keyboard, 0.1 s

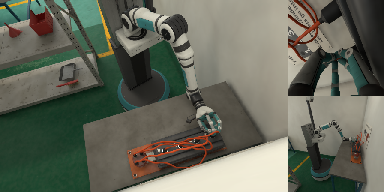R 289 859 202, 29 -9 -95, 96 10 28, 8, tips 0 -7 141, 9 -6 143, 7 11 144, -11 10 145, -9 -7 144. Base. Camera 1828, -8 89 45, 100 9 0

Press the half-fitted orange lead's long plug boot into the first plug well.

> r3 s1 z12
